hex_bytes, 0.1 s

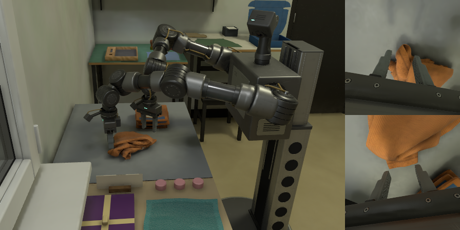R -87 704 1331, 0 100 0, -83 0 56, 51. L -240 698 1177, 0 100 0, -25 0 97, 44. Base. Camera 770, 1 43 90, 100 -3 0

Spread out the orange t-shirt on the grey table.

7FF80483A8008008008948017FE83B800800800999800800800
